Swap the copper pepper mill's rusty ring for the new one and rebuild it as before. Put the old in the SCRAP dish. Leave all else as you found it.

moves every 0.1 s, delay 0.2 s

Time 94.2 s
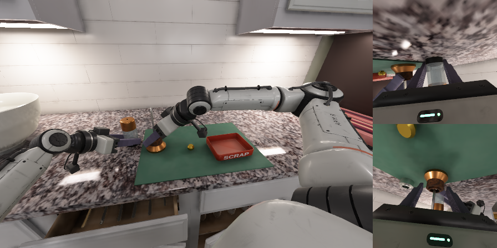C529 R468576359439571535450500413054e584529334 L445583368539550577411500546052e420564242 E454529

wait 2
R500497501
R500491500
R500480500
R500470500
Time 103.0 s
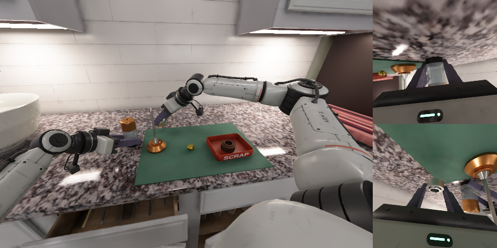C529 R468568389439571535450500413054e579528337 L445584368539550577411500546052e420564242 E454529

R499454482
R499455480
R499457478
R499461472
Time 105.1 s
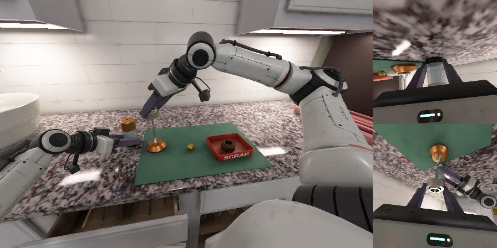C529 R468552359439571536450501413054e582524334 L445583368539550577411500546052e420564242 E454529

R500534500
R500530500
R501523500
R501515500
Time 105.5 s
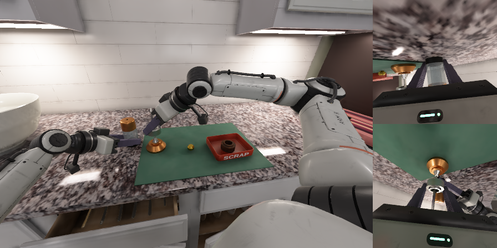C529 R467568359439571535450500413054e584528334 L445583368539550577411500546052e420564242 E454529

R500507500
R500502500
hold
hold
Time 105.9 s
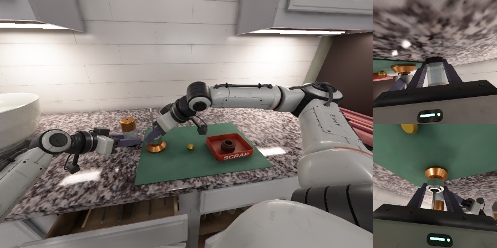C529 R468574359439571535450500413054e584529335 L445583368539550577411500546052e420564242 E454529

R500502500
R500504500
R500506500
R500505500
R500504501
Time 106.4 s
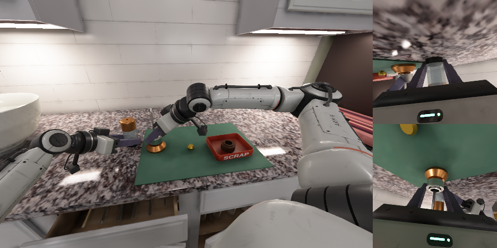C529 R468575359439571535450500413054e584530335 L445583368539550577411500546052e420564242 E454529

R500503501
hold
R500502500
hold
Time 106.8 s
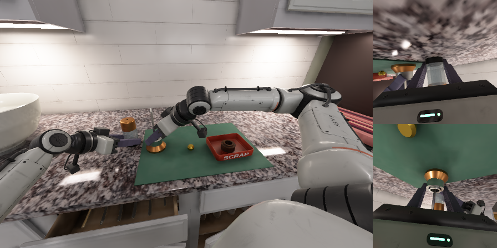C529 R468576359439571535450500413054e584530335 L445583368539550577411500546052e420564242 E454529

hold
R500502500499500500526
hold
hold
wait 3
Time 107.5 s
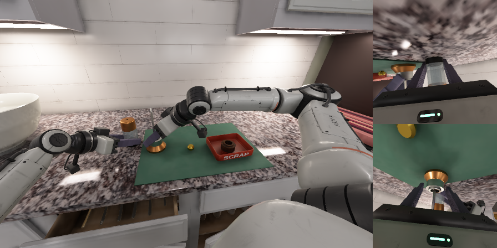C529 R468577359439571535450500413080e584530335 L445583368539550577411500546052e420564242 E454529

R502498499 L500499500
R506494497 L500494500
R513486492500500499470 L500485500
R523478485499500497500 L501473500
R530477479495500492500 L504464499
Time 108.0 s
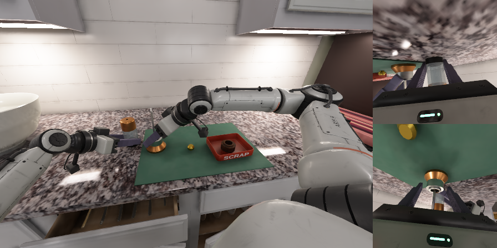C529 R470575358439571535450500413080e587531333 L445582368540550577411500546052e420562242 E454529

R535484474491500485500 L508459498500499500500
R536492476488500480500e493481501 L511457497500498500500
R536499483487499478500e488477502 L515455496501497500500
R535505495487499477500 L517454495501497500500
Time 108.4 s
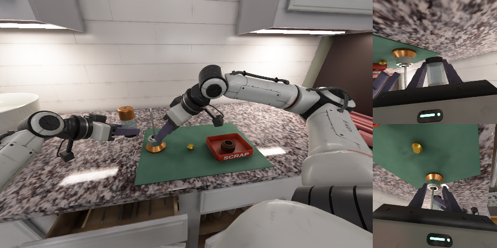C529 R483567349451582528450500413050e589529332 L447567367539551577410500545052e419554244 E454529

R533512507487500477500 L518454495500497500500e500473502
R530518515488500478500 L518453495500497500500e502469504
R528522519489500480500 L519454495500497500500e506469504
R521524516492500484500 L522457494500496500500
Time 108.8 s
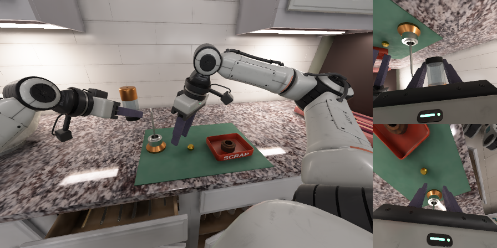C529 R498570349481598510451500413050e582522334 L454547365534550579408500540052e419543245 E454529

R512525509496500491500 L527462492500495500500
R504523503499500497500 L528477492501495500500
R501519501 L524503493501496500500
R500512501 L516517496
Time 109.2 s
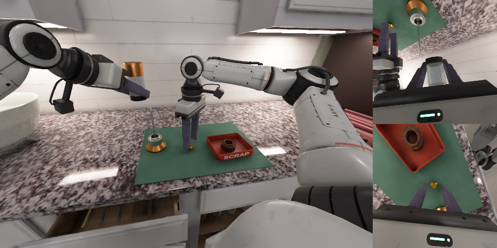C529 R505580354500600500451500413050e578522336 L465529362529550581406500534052e423532246 E454529

L508516497500499499500
L505509498
hold
hold
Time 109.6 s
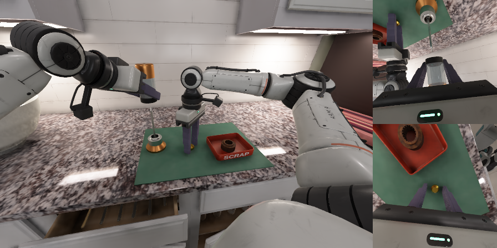C529 R505585354500600500451500413050e578523336 L471534361526550583405500530052e422536246 E454529

hold
L500499499
hold
hold
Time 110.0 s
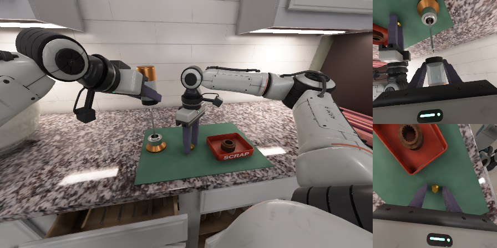C529 R505584354500600500451500413050e578523336 L471535361526550582405500530052e422536246 E454529

L500506500
L500514500
L500525500
L499532500
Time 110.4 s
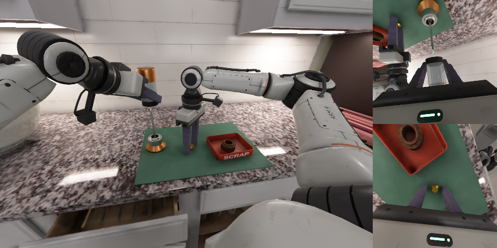C529 R505584354500600500451500413050e578523336 L472538361526550583405500530052e421538246 E454529

L499534500
L500532500
L501528500e496514496
L500525500
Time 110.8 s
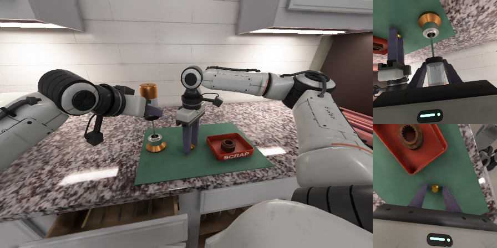C529 R505584354500600500451500413050e578523336 L471552361526550583405500530052e419547245 E454529

L500521499
L500519499
L500516500
L500515500
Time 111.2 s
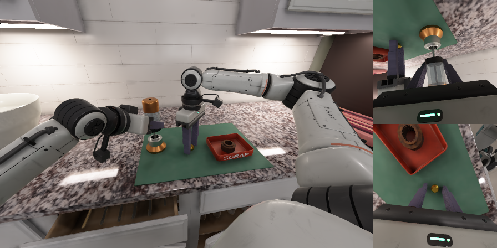C529 R505585354500600500451500413050e578523336 L471563361526550583405500530052e418553243 E454529

L500513500
L500510500
L500505499
hold
